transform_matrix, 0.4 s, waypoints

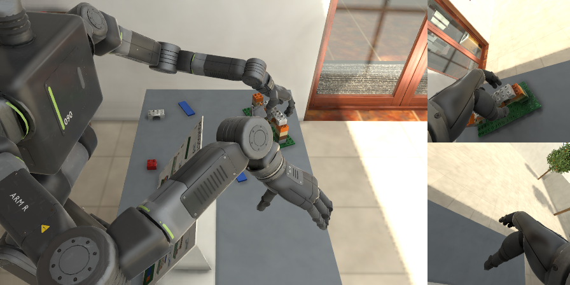R 568 -146 1095, 0 0 -100, 100 0 0, 96, tips 15 -12 123, 21 106 124, 4 106 125, -13 107 122, -28 104 102. L 558 444 865, 1 1 -100, -86 -50 -1, 56, tips 15 -12 124, 24 -84 125, 7 -83 125, -10 -41 61, -21 -38 57. Base. Camera 478 -599 1688, -11 72 -69, 99 15 0
right matrix: -0.002 1.000 0.001 0.568 1.000 0.002 -0.003 -0.146 -0.003 0.001 -1.000 1.095; gripper: 0.096; thumb: 0.015 -0.012 0.123; index: 0.021 0.106 0.124; middle: 0.004 0.106 0.125; ring: -0.013 0.107 0.122; little: -0.028 0.104 0.102
left matrix: 0.503 -0.864 0.011 0.558 -0.864 -0.503 0.006 0.444 0.001 -0.013 -1.000 0.865; gripper: 0.056; thumb: 0.015 -0.012 0.124; index: 0.024 -0.084 0.125; middle: 0.007 -0.083 0.125; ring: -0.010 -0.041 0.061; little: -0.021 -0.038 0.057
base: 0.000 0.000 0.000

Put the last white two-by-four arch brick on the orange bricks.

right matrix: -0.002 1.000 0.003 0.568 1.000 0.002 -0.003 -0.146 -0.003 0.003 -1.000 1.095
left matrix: 0.591 -0.806 0.010 0.549 -0.806 -0.591 0.006 0.457 0.001 -0.011 -1.000 0.932; gripper: 0.061; thumb: 0.015 -0.009 0.124; index: 0.023 -0.085 0.125; middle: 0.007 -0.085 0.125; ring: -0.010 -0.040 0.066; little: -0.021 -0.039 0.059
